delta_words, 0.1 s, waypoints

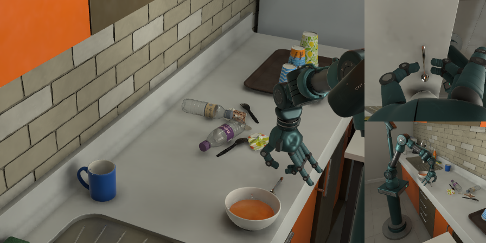R 305 994 1496, 0 100 0, 89 0 -46, 22, tips 0 -22 128, 35 101 131, 12 19 131, -12 19 130, -35 96 135. Camera 1042, 0 49 87, 100 -1 0

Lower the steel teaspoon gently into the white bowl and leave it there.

R right 0 open 1t500500500i500502499m500501500r500501500l500504496
